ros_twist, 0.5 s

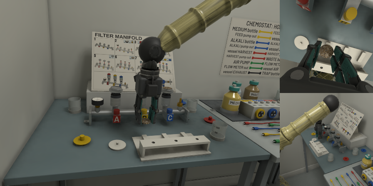R 683 -52 96, 1 0 -100, -32 -95 0, 38. Camera 215 298 362, 79 -54 -29, -54 -84 8

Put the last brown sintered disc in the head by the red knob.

twist: {linear: {x: 0.168, y: 0.028, z: 0.166}, angular: {x: 0.00, y: 0.00, z: -0.03}}
gripper: {position: 0.034}
